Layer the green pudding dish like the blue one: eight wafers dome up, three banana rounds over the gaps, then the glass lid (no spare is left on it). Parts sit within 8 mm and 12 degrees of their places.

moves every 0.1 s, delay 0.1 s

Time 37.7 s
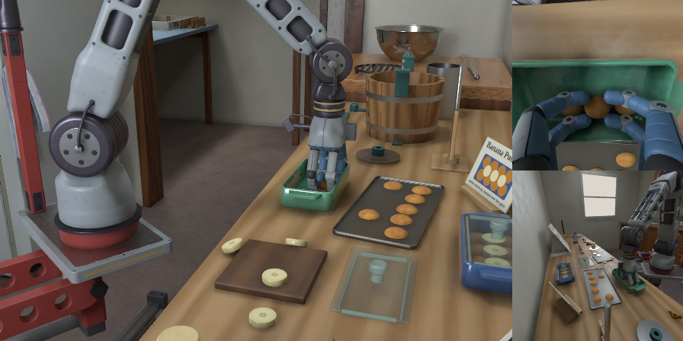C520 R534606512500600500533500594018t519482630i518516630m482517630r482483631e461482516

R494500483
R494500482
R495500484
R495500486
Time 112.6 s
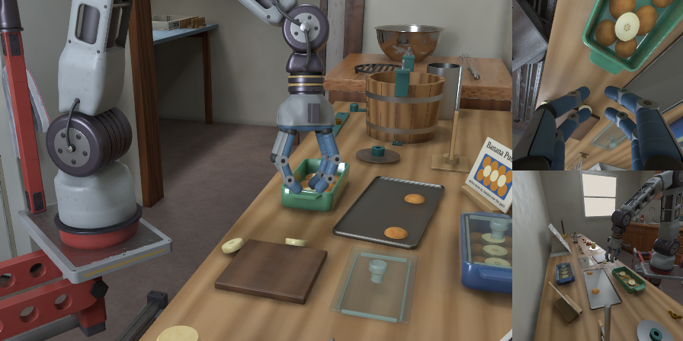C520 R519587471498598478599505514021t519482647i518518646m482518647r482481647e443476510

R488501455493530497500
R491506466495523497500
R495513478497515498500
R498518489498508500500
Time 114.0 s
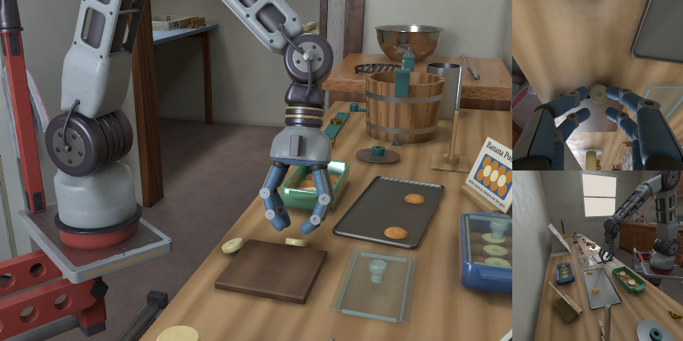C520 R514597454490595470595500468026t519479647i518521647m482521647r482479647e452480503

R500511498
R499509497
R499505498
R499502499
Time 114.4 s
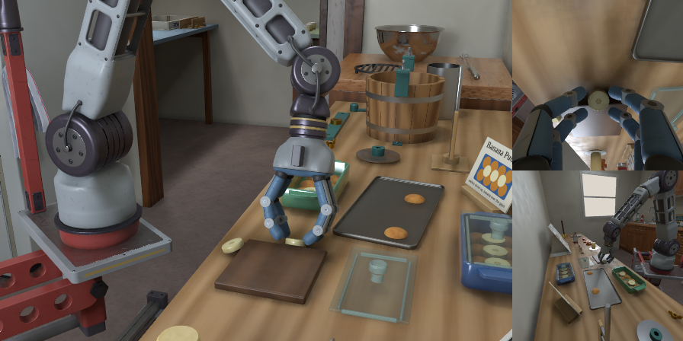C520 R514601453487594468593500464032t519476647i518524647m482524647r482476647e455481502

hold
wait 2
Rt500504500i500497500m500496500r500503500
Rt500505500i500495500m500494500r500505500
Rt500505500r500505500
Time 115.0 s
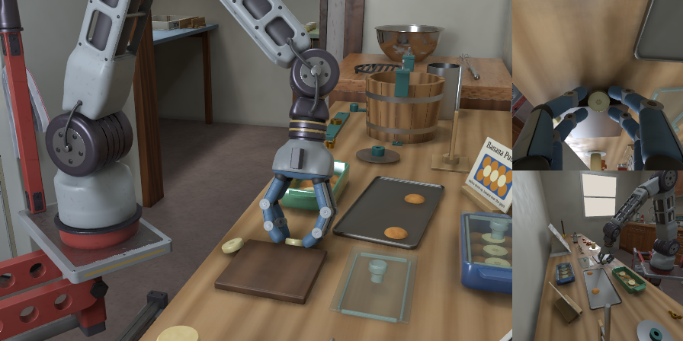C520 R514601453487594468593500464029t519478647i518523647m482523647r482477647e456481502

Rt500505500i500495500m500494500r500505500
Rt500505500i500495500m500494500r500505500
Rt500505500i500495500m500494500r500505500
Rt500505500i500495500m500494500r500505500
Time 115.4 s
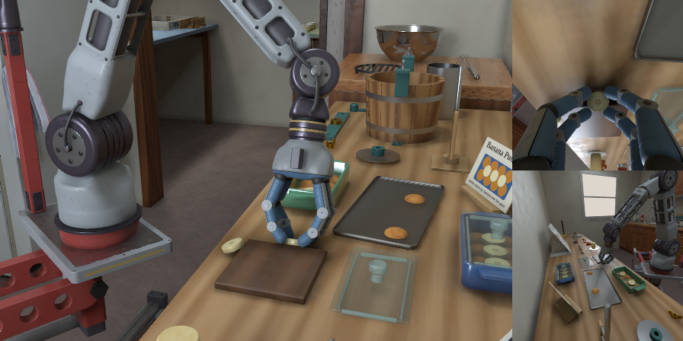C520 R514601453487594468593500464017t519484647i518517647m482516647r482483647e456481502

Rt500501500i500495500m500499500r500505500
Rt500502499i500499499m500498499r500501499
Rt500502499i500498499m500496498r500502499
hold
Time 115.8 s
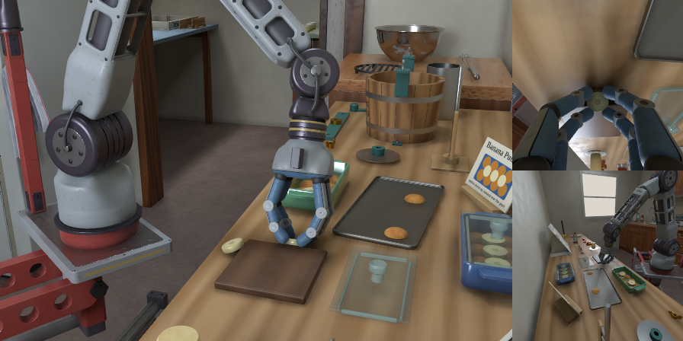C520 R514601453487594468593500464013t519486647i518515647m482514647r482486647e456481502

Rt500502499
hold
hold
R503500507
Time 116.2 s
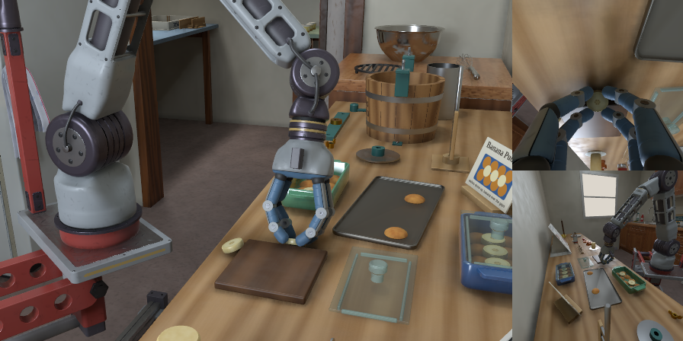C520 R514601453487594468593500464012t519487646i518515647m482513647r482486647e456481502

R505500512
R504502512506500498500
R502503506512500495500
R500503501516500494500
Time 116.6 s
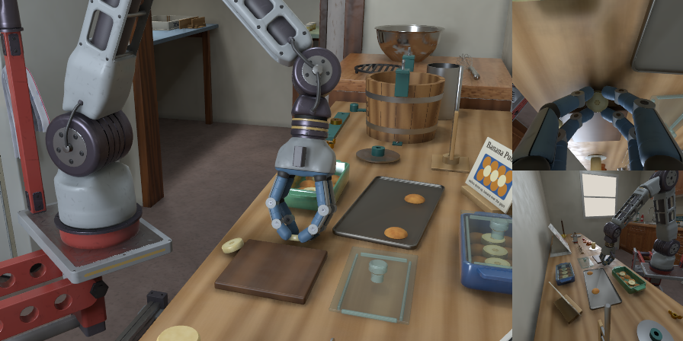C520 R515601457489595472593500464011t519487646i518514646m482512646r482486647e456481503

R500504500517500493500
R500504499517500494500
R500504499515500494500
R501504500
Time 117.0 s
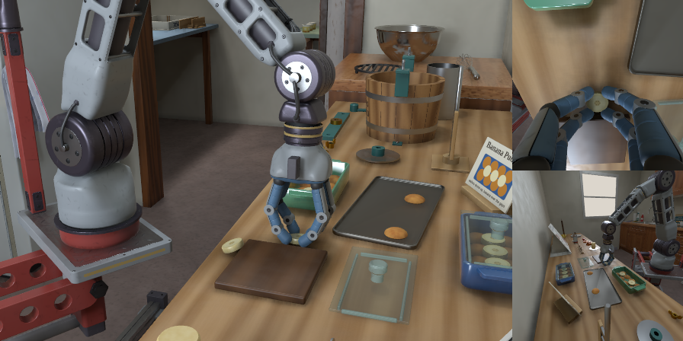C520 R516603457498600495593500464010t519488646i518514646m482512646r482486647e453481498

hold
R500502501501500500500
hold
hold
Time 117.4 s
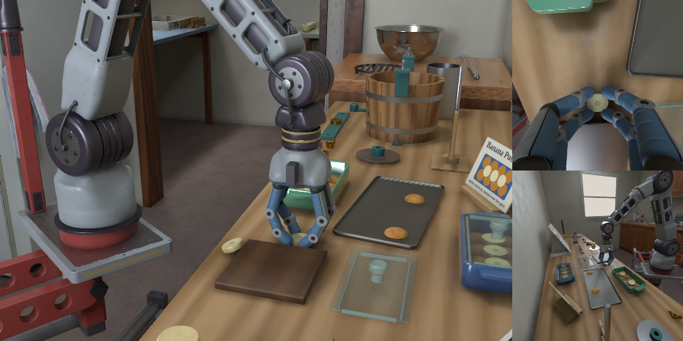C520 R516603457500600500593500464010t519488646i518514646m482512646r482486646e453481496

hold
R500495500
R500487500
R500476500
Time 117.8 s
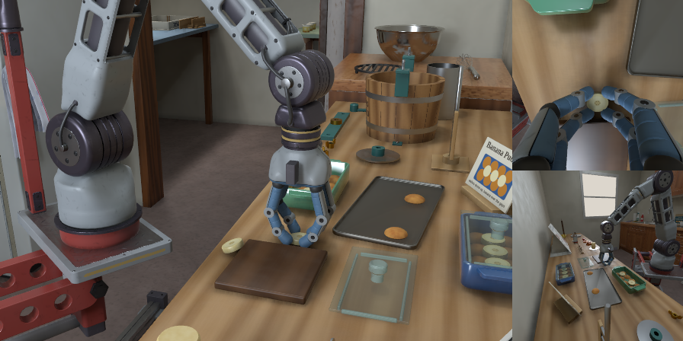C520 R516602457500600500593500464011t519488646i518514646m482512646r482486646e453481496

R500470502499499500500
R502469509499492500500
R504475518500484500500
R507485528500475501500
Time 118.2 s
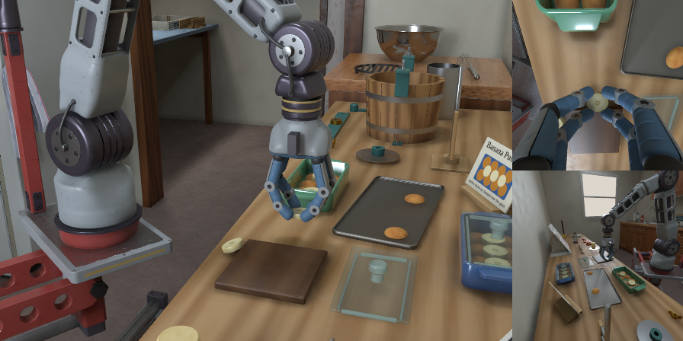C520 R516591460500600499596500471011t519487646i518514646m482512646r482486646e448479500

R509494535500469501500
R510500539500466500500
R509500539500465500500
R509500540500465500500
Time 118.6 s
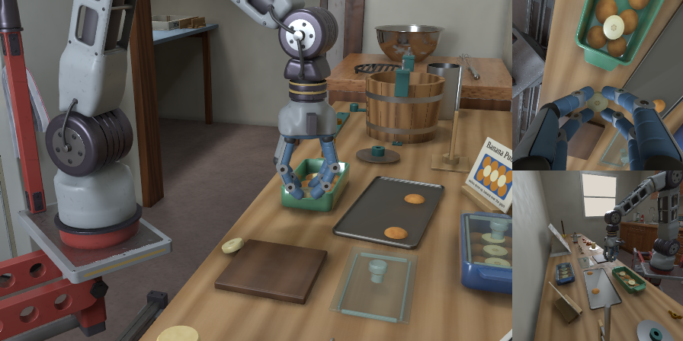C520 R520588474500600499599500513011t519487646i518514646m482512646r482486646e445477506

R509500540501465500500
R509501539501465500500
R509501539500465500500
R510500540500466500500
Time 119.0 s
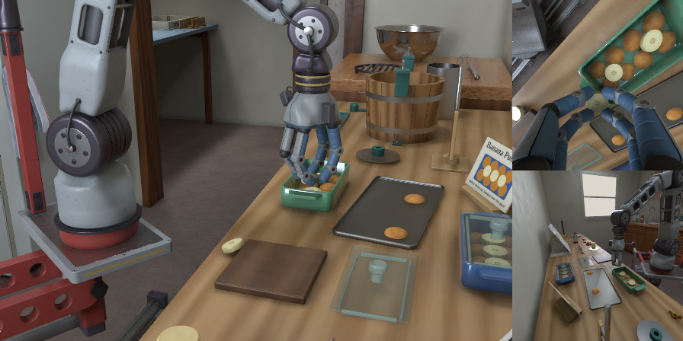C520 R524588489500600500581500558011t519487646i518514646m482512646r482486646e445477510

R509500539500466500500
R509500536501468500500
R508501532501471500500
R506504523500480500500
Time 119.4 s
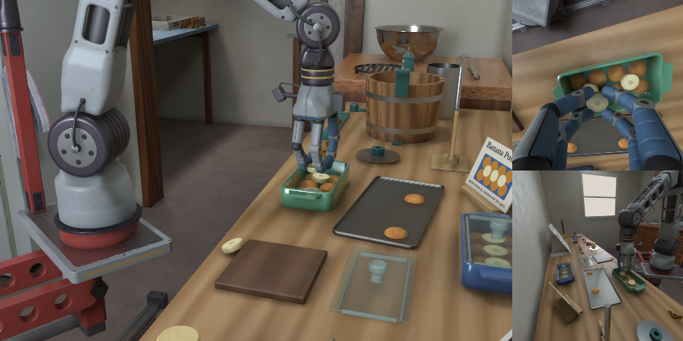C520 R527588504500600500547500588011t519487646i518514646m482512646r482486646e446477514

R503507513500489500500
hold
R500502501
hold
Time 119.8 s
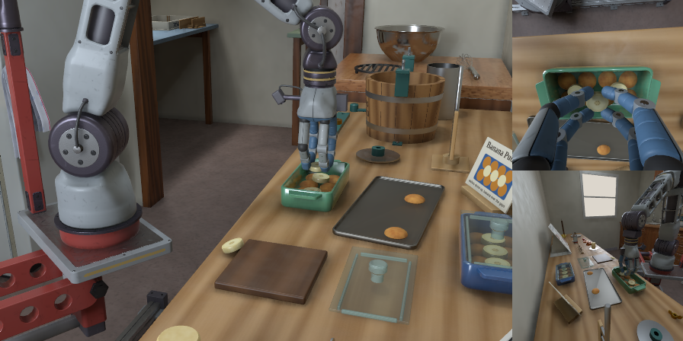C520 R528590509500600500533500594011t519487646i518514646m482512646r482486646e448477515

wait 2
R500507500
R500514500
R500518501
R500515501
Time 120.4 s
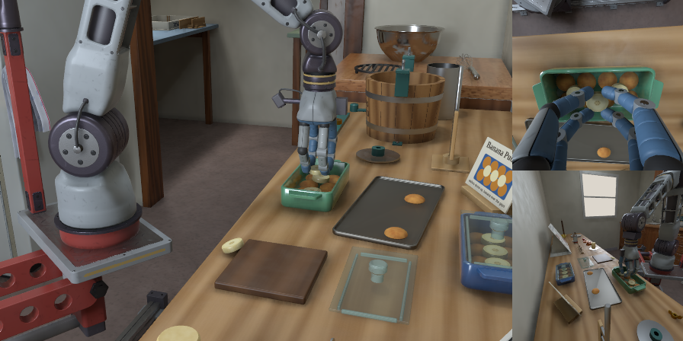C520 R528593509500600500534500594011t519487646i518514646m482512646r482486646e450478515

R501513500
R500510500
R500506500
R500502500
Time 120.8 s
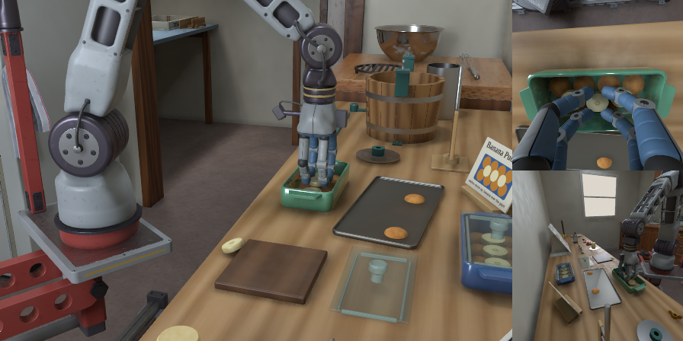C520 R529598509500600500534500594011t519487646i518514646m482512646r482486646e453479515

hold
hold
Rm500499499
Rt500498500i500501500m500501500r500499500
Rt500495500i500503500m500505500r500497500
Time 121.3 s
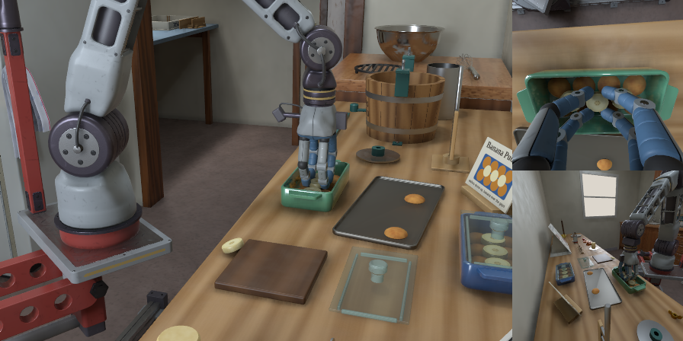C520 R529599509500600500534500594011t519487646i518514646m482512646r482486646e453479515

Ri500504500m500505500r500496500
Rt499496500i500504500m500505500
Ri500502500
hold
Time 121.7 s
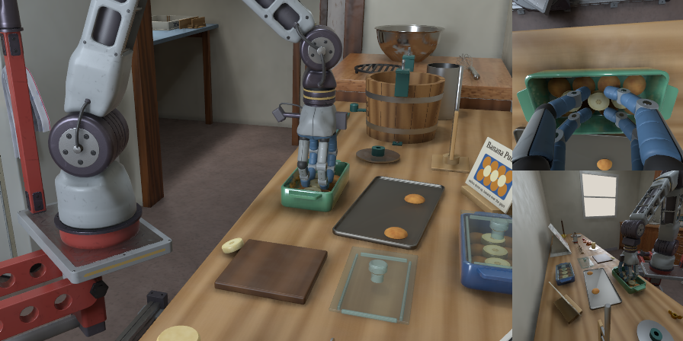C520 R529599509500600500534500594020t518482646i518518646m482517646r482483647e453479515

hold
R500491500t500498500i500503500m500503500r500497500
R500481498
R502474489
R504476477
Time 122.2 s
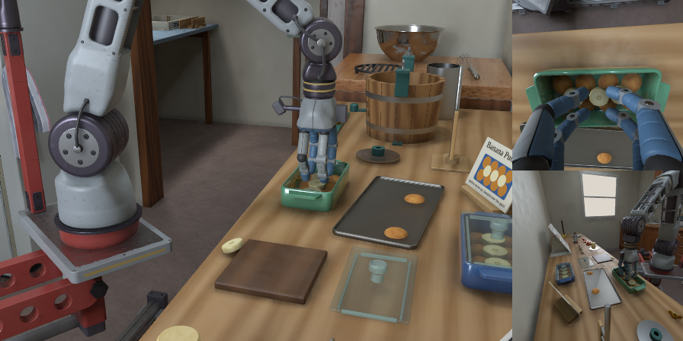C520 R528594509500600500534500594025t518480646i518520646m482521646r482480647e451478515

R507484461
R509494449
R510500443500499500500
R510501443
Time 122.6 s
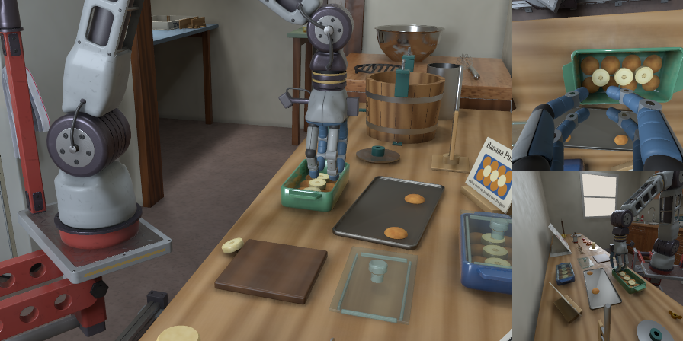C520 R531589493500600500534500594025t518480646i518521646m482521646r482479647e451478511

R511500443
R511500442499500500500
R510500442
R510501443
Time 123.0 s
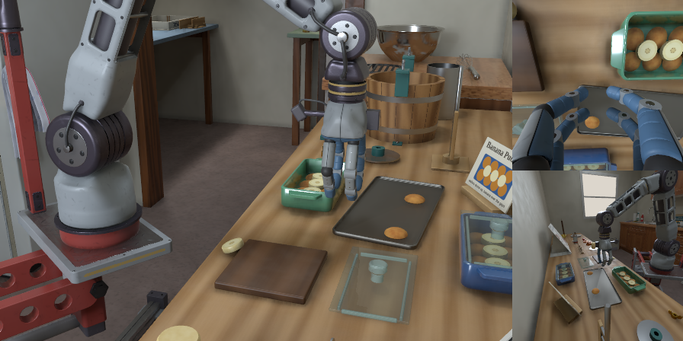C520 R536589469500600501533499594025t518480646i518521646m482521646r482479647e457482502

R510500443
R510500443
R510500442499499500500
R510501443
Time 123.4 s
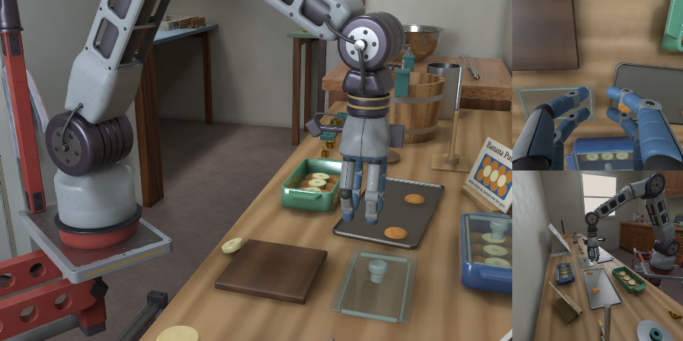C520 R540589446500600501533499595025t518480646i518521646m482521646r482479647e464487492

R509501448
R508501455
R506504468
R504507480
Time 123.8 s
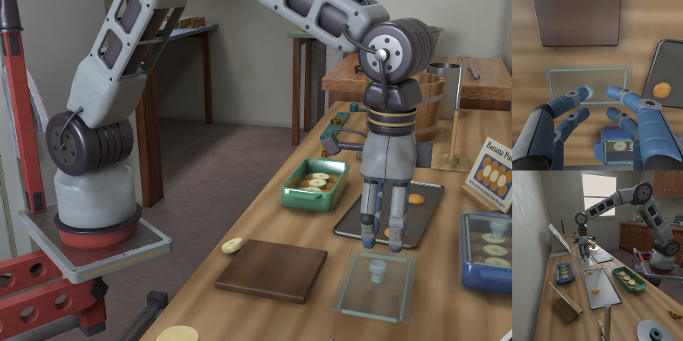C520 R543589426500600500532500595025t518480646i518521646m482521646r482479647e470495480

R502505491
hold
hold
hold
hold
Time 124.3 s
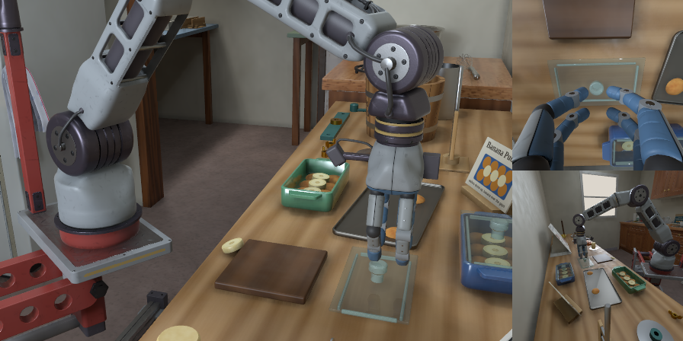C520 R544591423500600500532500595025t518480646i518521646m482521646r482479647e472497477

R501507499t500495500i500504500m500504500r500496500
R502513497t500494500i500505500m500505500r500495500
R501517497
R500515498
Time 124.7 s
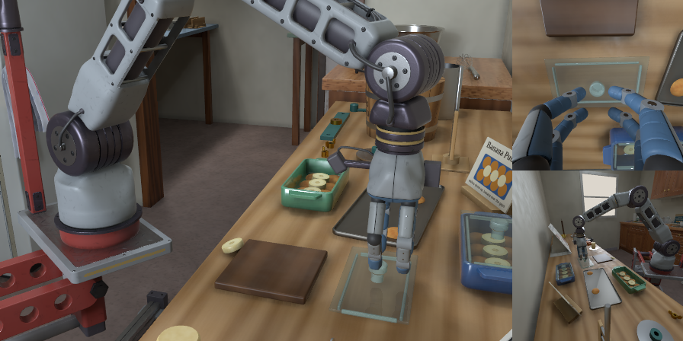C520 R544594422500600500532500595034t518475646i518525647m482525646r482476647e473498476

R500515500
R500513500
R500508500
hold
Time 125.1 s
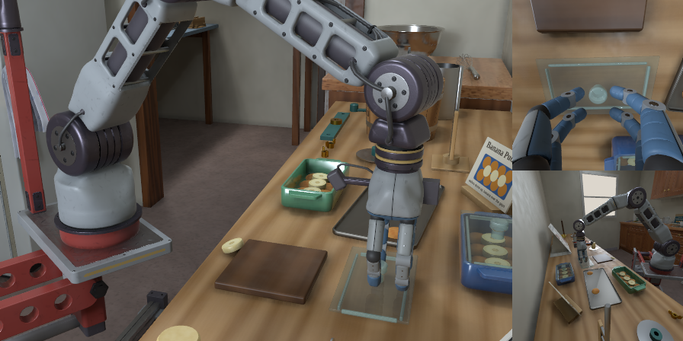C520 R544600422500600500532500595036t518474646i518526647m482526646r482474647e475500475

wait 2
Rt500502500i500497500m500497500r500504500
Rt500506500i500493500m500493500r500507500
Rt500509500i500490500m500490500r500510500
Rt500510500i500495500m500494500r500505500
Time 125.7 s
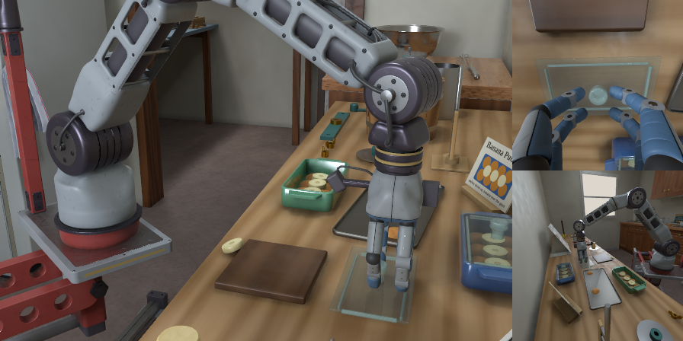C520 R544600422500600500532500595031t518476646i518523647m482523646r482477647e475500475

Rt500504501m500495500r500505500
Rt501500500i500496499m500498499r500503499
Rt500505497i500487495m500491496r500510496
Rt500510495i500480492m500484493r500516493
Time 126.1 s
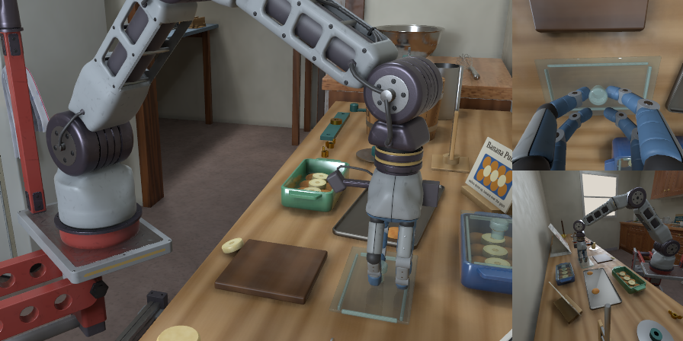C520 R544600422500600500532500595021t518482647i518520647m482516646r482484647e475500475

Rt500513494i500480492m500484493r500517492
Rt500513495m500488496r500512495
Rt500513495m500491497
hold
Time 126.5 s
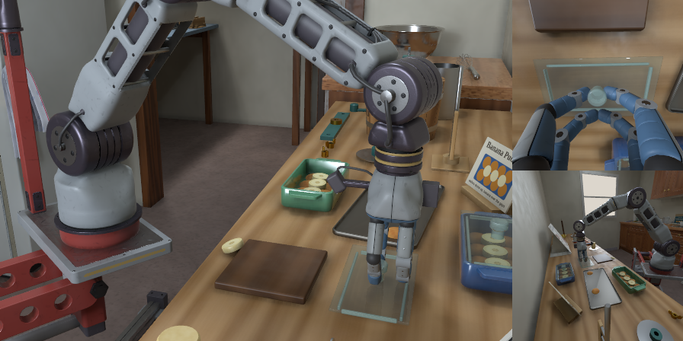C520 R544600422500600500532500595015t518484645i518515645m482506642r482495642e475500475

hold
hold
hold
R500493500
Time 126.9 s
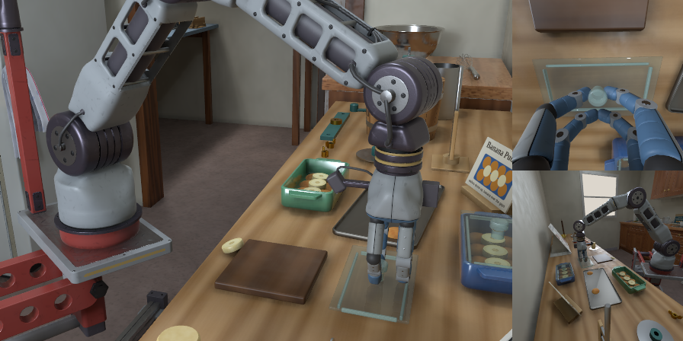C520 R544600422500600500532500595015t518485645i518515646m482506643r482495643e475500475

R500486500
R500477500
R500471502
R498468513
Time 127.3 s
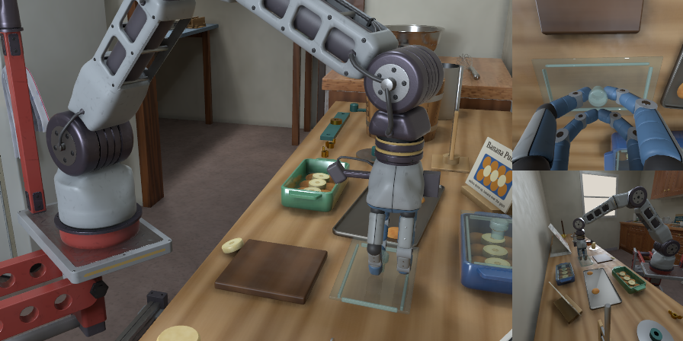C520 R544595422500600500532500595014t518485645i518515646m482506643r482495643e474499476

R497470526
R495481541
R493492551
R492499557
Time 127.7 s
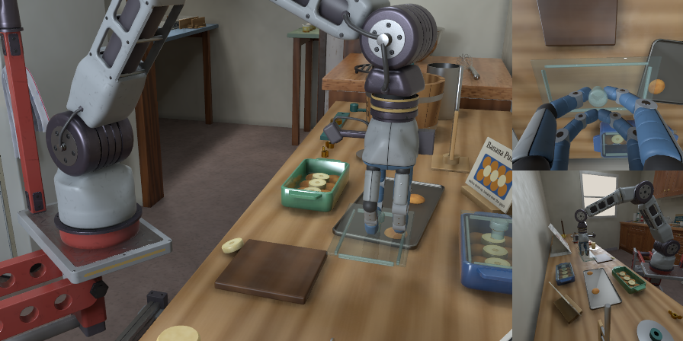C520 R543584431500600500532500595014t518485645i518515646m482506643r482495643e469493483

R492499557
R492500556
R492500556
R492500557501501501500
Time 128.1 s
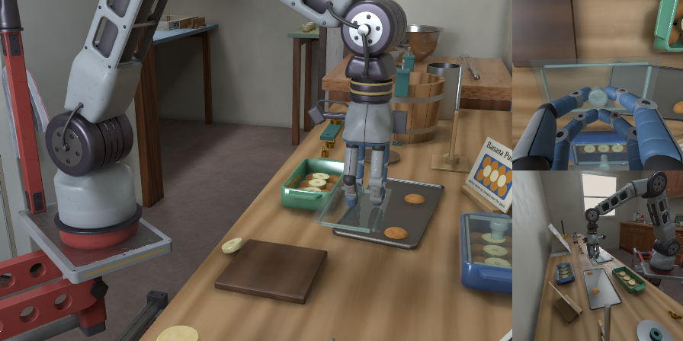C520 R540584454500600499532501595014t518486645i518515646m482506643r482495643e462485495

R493499557
R493499557
R492499557
R492500557
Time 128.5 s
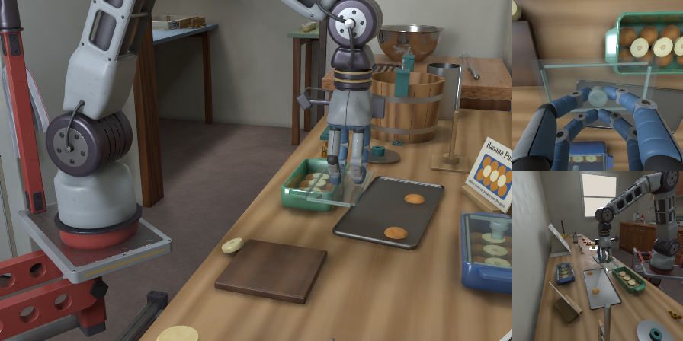C520 R537584477500600499533501594014t518486645i518515646m482506643r482495643e456481505

R493499555
R493500551
R494500545
R496504532
